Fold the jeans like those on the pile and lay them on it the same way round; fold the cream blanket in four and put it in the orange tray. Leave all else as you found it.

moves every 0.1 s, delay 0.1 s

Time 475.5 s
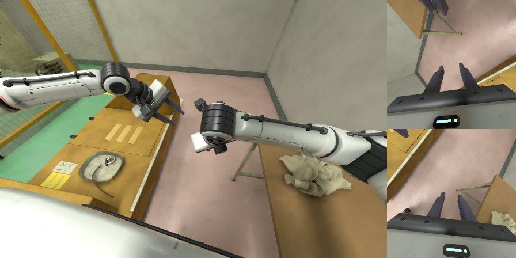C548 R526606319513590541595476522041e590554277 L489595348546582534435558451049e389538292 E515548

B499500480
B502500467
R502501501 L502501501500501501500 B504500455
B504500444
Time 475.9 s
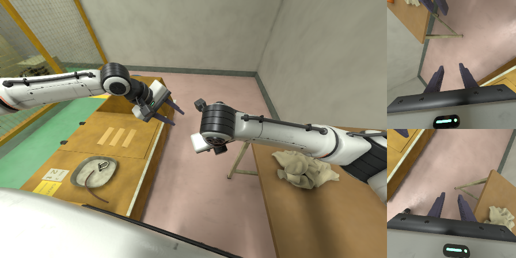C548 R526605320514590542595476522041e590554278 L489595349546582535434558451049e390538294 E515548

L501500500500500500500 B504500436
B505499430
B506499426
L501500500 B505500425
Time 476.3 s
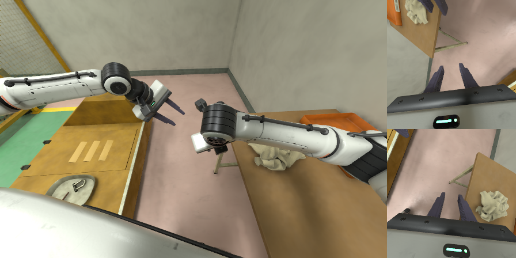C548 R526605320513590542595476522041e591554278 L489595349546582534434558451049e390538294 E515548

B505500426
B504500429
B504500435
B504500442
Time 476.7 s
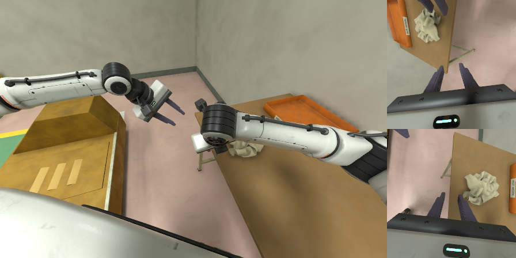C548 R526605320513590542595476522041e589554280 L490595349546582534434558451049e388538291 E515548

L499500500 B503500452
B502500463
B502500475
L498500500 B501500488
